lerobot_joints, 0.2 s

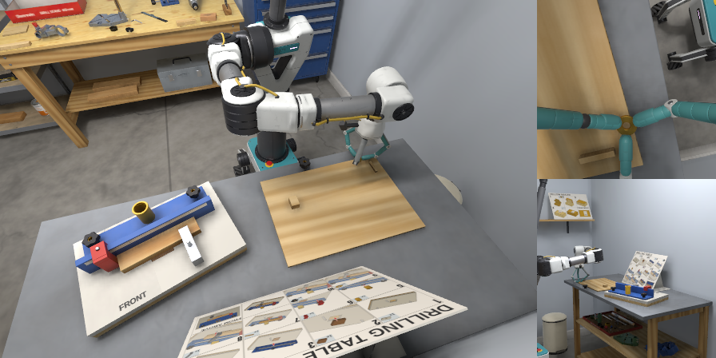R joints 113 11 -92 88 -82 90 126, 533 107 -9, 0 0 -100, -64 77 0, 17, tips 0 -13 166, 14 7 167, -14 7 167. Torso joints 164. Base. Camera 963 -364 654, -57 20 -79, 36 93 -2
{"j1.pos": 112.9, "j2.pos": 11.4, "j3.pos": -92.1, "j4.pos": 87.8, "j5.pos": -82.4, "j6.pos": 89.6, "j7.pos": 126.2, "grip.pos": 9, "thumb_x.pos": 0.0, "thumb_y.pos": -13.0, "thumb_z.pos": 166.3, "index_x.pos": 13.8, "index_y.pos": 7.0, "index_z.pos": 167.1, "middle_x.pos": -13.9, "middle_y.pos": 7.1, "middle_z.pos": 167.0, "t1.pos": 164.3, "forward.pos": 0.0, "left.pos": 0.0, "turn_left.pos": 0.0}

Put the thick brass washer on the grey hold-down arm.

{"j1.pos": 115.4, "j2.pos": 16.1, "j3.pos": -90.3, "j4.pos": 92.3, "j5.pos": -82.3, "j6.pos": 89.6, "j7.pos": 128.7, "grip.pos": 1, "thumb_x.pos": 0.0, "thumb_y.pos": -11.2, "thumb_z.pos": 164.7, "index_x.pos": 9.0, "index_y.pos": 4.9, "index_z.pos": 164.7, "middle_x.pos": -9.2, "middle_y.pos": 5.1, "middle_z.pos": 164.7, "t1.pos": 164.4, "forward.pos": 0.0, "left.pos": 0.0, "turn_left.pos": 0.0}
